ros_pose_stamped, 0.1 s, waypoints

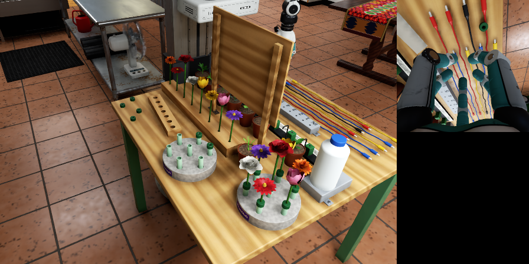R 252 330 948, 0 -1 -100, 94 35 -1, 40, tips 0 -28 146, 27 -8 147, 16 22 147, -17 22 147, -26 -9 147. Base. Camera 1276 -750 1578, -68 40 -61, 50 87 1
pose: {position: {x: 0.2516, y: 0.3296, z: 0.9485}, orientation: {x: 0.571, y: 0.821, z: -0.005, w: 0.002}}
gripper: {position: 0.0395}
thumb: {thumb_x: 0.0000, thumb_y: -0.0280, thumb_z: 0.1464}
index: {index_x: 0.0266, index_y: -0.0084, index_z: 0.1467}
middle: {middle_x: 0.0160, middle_y: 0.0223, middle_z: 0.1469}
ring: {ring_x: -0.0165, ring_y: 0.0224, ring_z: 0.1465}
little: {little_x: -0.0264, little_y: -0.0090, little_z: 0.1469}
base: {forward: 0.0000, left: 0.0000, turn_left: 0.000}

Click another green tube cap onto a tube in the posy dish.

pose: {position: {x: 0.2185, y: 0.3896, z: 0.8715}, orientation: {x: 0.574, y: 0.819, z: 0.001, w: 0.000}}
gripper: {position: 0.0393}
thumb: {thumb_x: 0.0000, thumb_y: -0.0275, thumb_z: 0.1465}
index: {index_x: 0.0265, index_y: -0.0088, index_z: 0.1465}
middle: {middle_x: 0.0161, middle_y: 0.0223, middle_z: 0.1469}
ring: {ring_x: -0.0166, ring_y: 0.0225, ring_z: 0.1465}
little: {little_x: -0.0265, little_y: -0.0089, little_z: 0.1469}
base: {forward: 0.0006, left: 0.0004, turn_left: 0.000}
